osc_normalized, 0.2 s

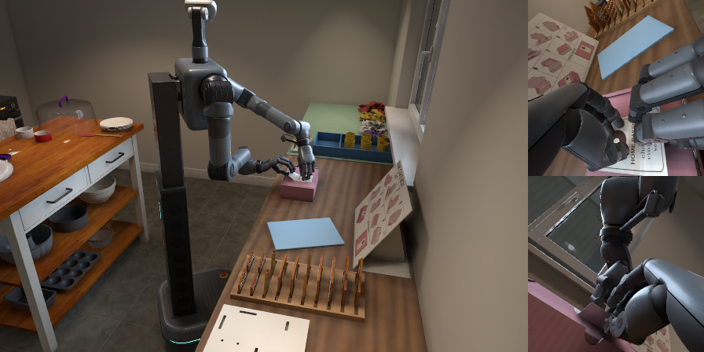R 435 -86 100, 73 -49 -48, 38 -28 88, 14, tips 17 31 124, 25 62 125, 6 62 125, -14 63 120. L 486 -120 87, 0 1 -100, 4 100 1, 20, tips 16 -31 123, 25 -69 126, 6 -66 126, -13 -40 67. Base. Camera -268 -1627 891, 31 84 -44, 94 -34 2

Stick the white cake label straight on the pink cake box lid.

[-0.024, 0.017, -0.001, 0.000, 0.000, 0.000, 0.71, 0.000, 0.000, 0.000, 0.000, 0.000, 0.000, 0.000, 0.000, 0.000, 0.000, 0.000, 0.000, -0.004, -0.002, 0.000, 0.000, 0.000, 0.000, 0.61, 0.000, 0.000, 0.000, 0.001, 0.016, -0.004, 0.000, 0.008, -0.002, 0.000, 0.000, 0.000, 0.000, 0.000, 0.000]
